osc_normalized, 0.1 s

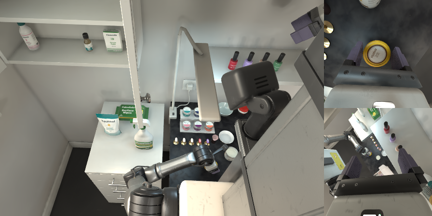R 558 -235 684, 17 62 -76, 91 -40 -12, 94. L 339 -58 59, 14 -45 -88, -95 -30 0, 71. Camera -86 199 1059, 61 2 -79, 4 -100 1

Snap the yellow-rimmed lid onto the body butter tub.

[0.000, 0.000, 0.000, 0.000, 0.000, 0.000, -1.00, 0.061, -0.093, 0.060, 0.000, -0.001, 0.015, -0.29]
